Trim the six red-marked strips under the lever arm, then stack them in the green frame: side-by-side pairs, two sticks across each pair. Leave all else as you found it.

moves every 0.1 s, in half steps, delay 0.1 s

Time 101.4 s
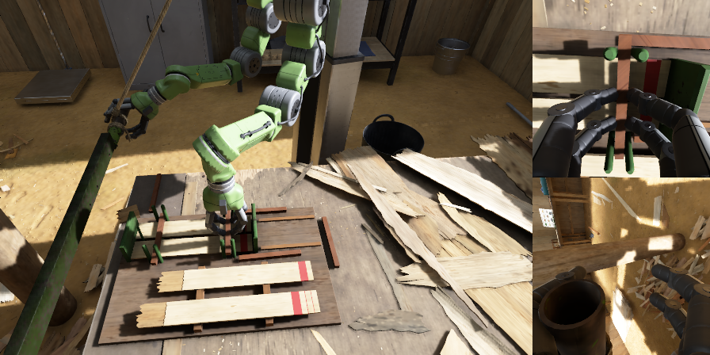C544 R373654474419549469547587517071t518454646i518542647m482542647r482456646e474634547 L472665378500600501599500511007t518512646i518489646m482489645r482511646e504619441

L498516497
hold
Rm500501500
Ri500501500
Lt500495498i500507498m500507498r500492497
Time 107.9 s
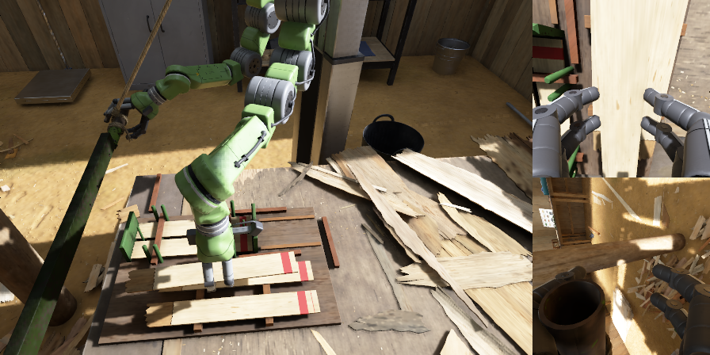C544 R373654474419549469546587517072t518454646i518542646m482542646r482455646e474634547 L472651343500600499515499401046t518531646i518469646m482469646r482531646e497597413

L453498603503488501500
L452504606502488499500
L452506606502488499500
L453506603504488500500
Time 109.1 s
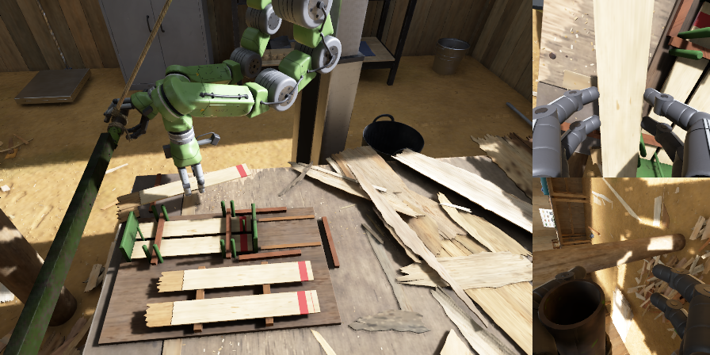C544 R373654474419549469546587517072t518454646i518542646m482542646r482455646e474634547 L445655409500600499539499408046t518531646i518469646m482469646r482531646e501613453

R499578498 L465564582502492499500
R499590498 L467556569503494501500
R498584497 L474548553501496502500
R499574498 L479538536501496502500
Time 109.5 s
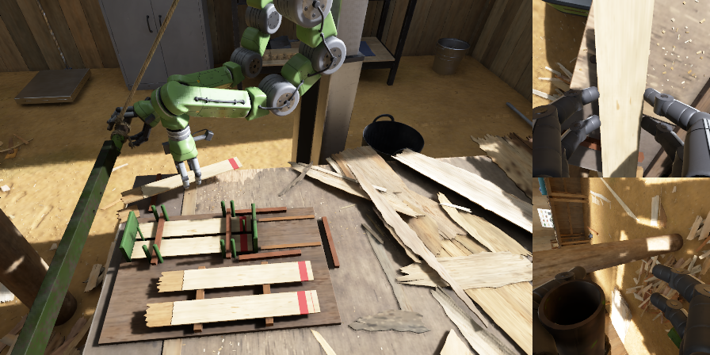C544 R373663474419549469546587516073t518454646i518542646m482542646r482454646e474635547 L438666426500600499544499410046t518531646i518469646m482469646r482531646e503620458

R499554498 L486526520
L492514507
R499526498
Ri500499500
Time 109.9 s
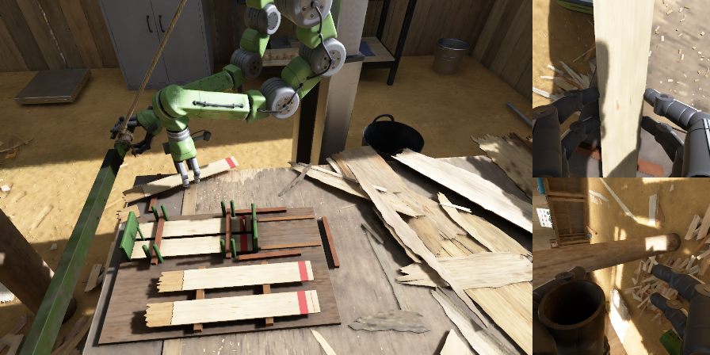C544 R373670474419549468546587516073t518454646i518542646m482542646r482453646e474636547 L435671432500600499546499411046t518531646i518469646m482469646r482531646e503623460

hold
Rm500499500
Rr500505500
L495506496
hold
Rr500504501 L495506496
Rm500501500
Rt500501500i500501500
R499528498r500504501 L495506496
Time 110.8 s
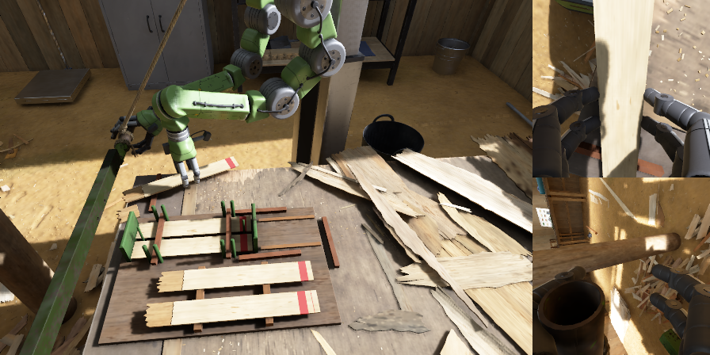C544 R373671474419549468546587516072t518454646i518542646m482542646r482453646e474636547 L435671432500600499546500411046t518531646i518469646m482469646r482531646e503623460

R499546498 L490514495
R498568497t500502501i500499500m500499500r500506501 L485522495
R500588496t500503501i500498500m500498500r500507501 L486518497
R499592494t500504501i500497500m500497500r500508501
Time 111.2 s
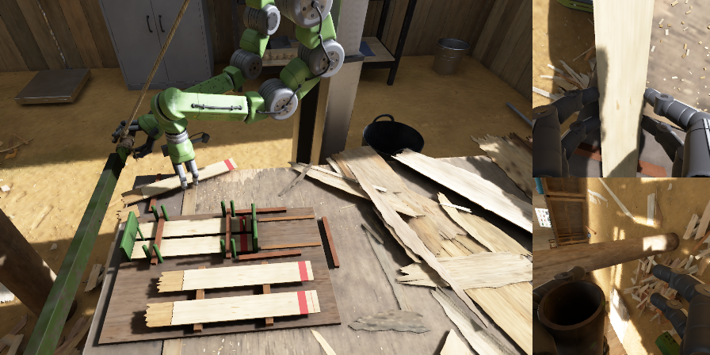C544 R373676474419549468546587516073t518453646i518542646m482542646r482452646e474636547 L434673432500600499546500411046t518531646i518469646m482469646r482531646e502624459

R499588494 L495506496
R500578496i500499500m500499500
R500566496t500501500i500501500m500501500r500506501
R500556496
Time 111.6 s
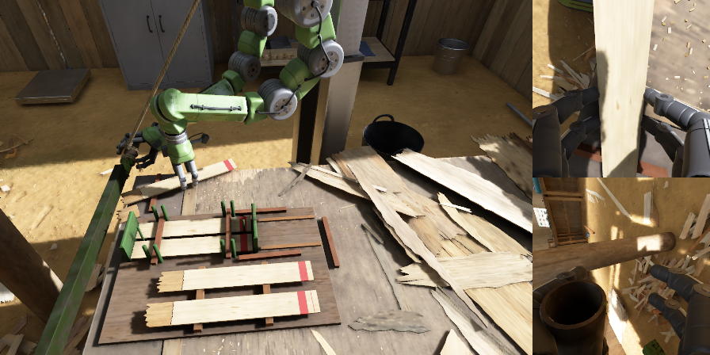C544 R373688473419549468546587515069t518455647i518540646m482540646r482452646e473637545 L434673432499600499546500411046t518531646i518469646m482469646r482531646e502624459

Ri500502500m500502500r500505501
R499534498
R499528498t500501500
Ri500501500m500501500
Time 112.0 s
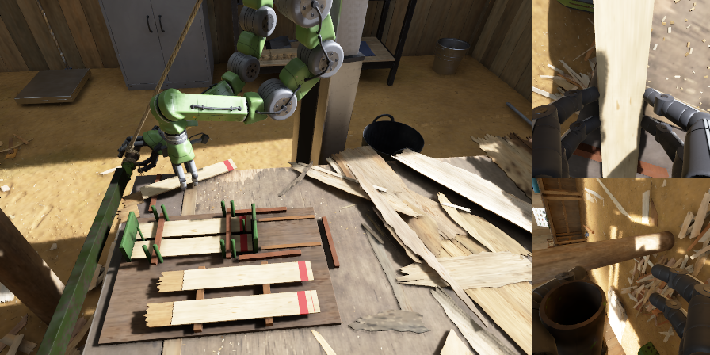C544 R373691473419549467547587515072t518454646i518542646m482542646r482451645e472638544 L434673432499600499546500411046t518531646i518469646m482469646r482531646e502624459

Rr500507501
Rt500502500i500499500m500499500r500509501
Rt500503500i500498500m500498500r500510501
hold
Rr500508501
hold
R499512498t500501500i500501500m500501500r500507501 L499494487500502500500
R498490501r500506501 L501478471500504500500
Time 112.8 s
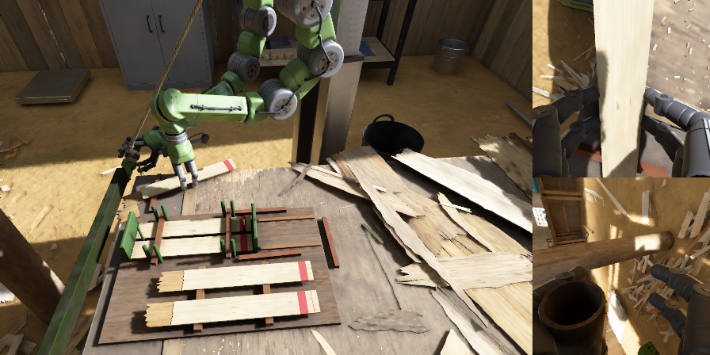C544 R373691473419549467547587515070t518454646i518540646m482540646r482452645e472638544 L434673432499600499546500411046t518531646i518469646m482469646r482531646e502624459

R497460502i500502500m500502500 L504458453500508500500
R498436504 L509444438501512497500
R498422504t500500501 L512440423501516497500
R498418501i500501500m500501500r500505501 L515444412500518500500
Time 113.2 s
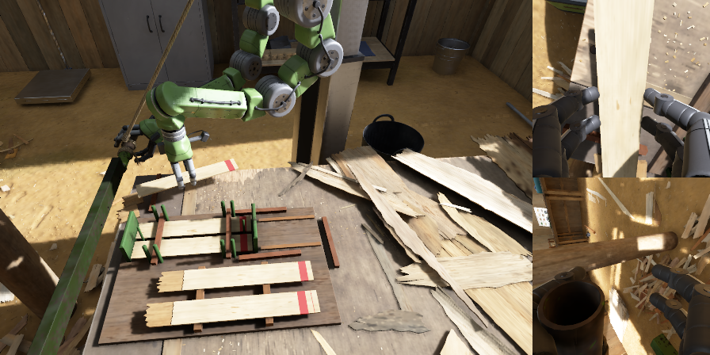C544 R373677473419549468547587516072t518454646i518542646m482542646r482452645e474637547 L436662422500600499540499408046t518531646i518469646m482469646r482531646e500620456

R498426501 L516456402500518500500
R499436498t500503500r500504501 L517472396499518498500
R499454498t500505500i500497500m500497500r500506501 L518488394499520498500
R499468498t500506500i500496500m500496500r500507501 L518498391499520498500
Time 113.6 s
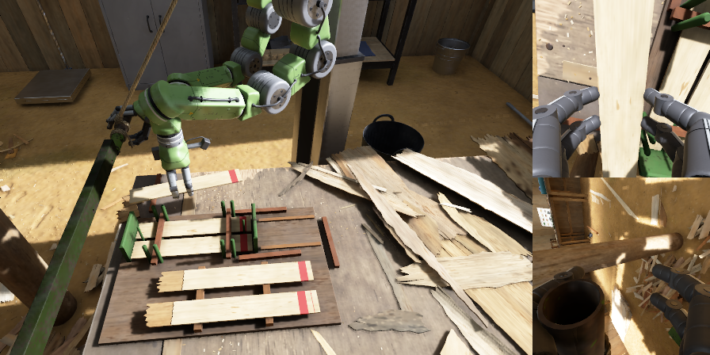C544 R373659474419550469547587517073t518453646i518542646m482542646r482454646e475634547 L440654402499600500527500404046t518531646i518469646m482469646r482531646e496612449

R499486498t500504501 L519504393499518498500
R499502498t500501500i500499500m500499500r500503500 L519508393497518499500
Ri500502500m500502500r500501500 L517510404498514501500
Rt500499500 L513512417498510501500
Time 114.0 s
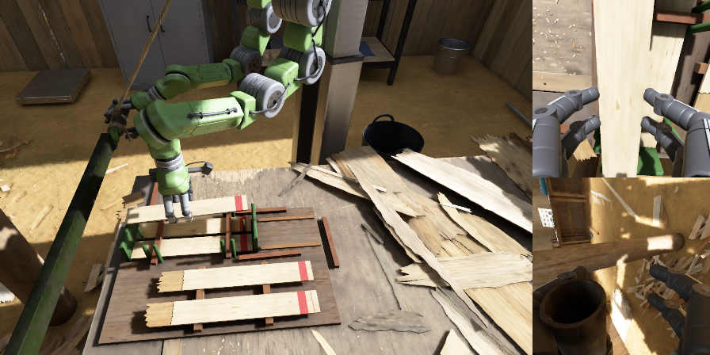C544 R373654474419550469547587517067t518456646i518539646m482539646r482457646e474633547 L445653380500600500514500401046t518531646i518469646m482469646r482531646e492608437

Ri500503500m500503500r500500501 L509512434499508498500
L505512450499506498500
L502510468
Ri500501500m500501500 L500508484
